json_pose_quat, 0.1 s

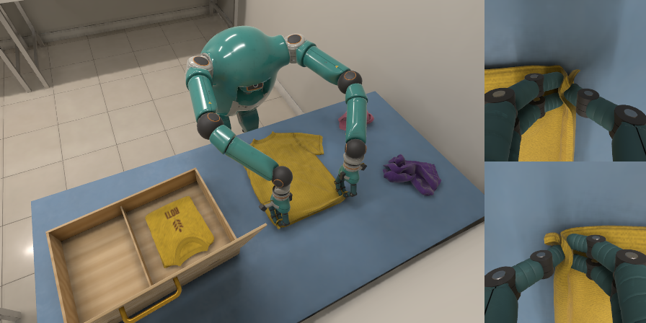R 721 -159 29, 28 -1 -96, -96 -2 -28, 0, tips 0 -8 142, 12 9 144, -12 9 144. L 726 151 29, 29 -1 -96, 96 -1 29, 0, tips 0 7 142, 12 -9 145, -12 -8 144. Base. Camera 1022 -520 1030, -50 28 -82, 43 90 5
{"right": {"position": [0.721, -0.159, 0.029], "rotation": [0.095, -0.705, 0.694, -0.106], "gripper": 0.000, "thumb": [0.000, -0.008, 0.142], "index": [0.012, 0.009, 0.144], "middle": [-0.012, 0.009, 0.144]}, "left": {"position": [0.726, 0.151, 0.029], "rotation": [0.105, 0.702, 0.697, 0.101], "gripper": 0.000, "thumb": [0.000, 0.007, 0.142], "index": [0.012, -0.009, 0.145], "middle": [-0.012, -0.008, 0.144]}, "base": [0.000, 0.000, 0.000]}

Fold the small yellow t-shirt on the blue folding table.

{"right": {"position": [0.740, -0.157, 0.028], "rotation": [0.110, -0.703, 0.692, -0.122], "thumb": [0.000, 0.014, 0.129], "index": [0.012, -0.009, 0.135], "middle": [-0.012, -0.009, 0.136]}, "left": {"position": [0.743, 0.154, 0.028], "rotation": [0.121, 0.699, 0.695, 0.117], "thumb": [0.000, -0.014, 0.129], "index": [0.012, 0.009, 0.136], "middle": [-0.012, 0.009, 0.135]}}
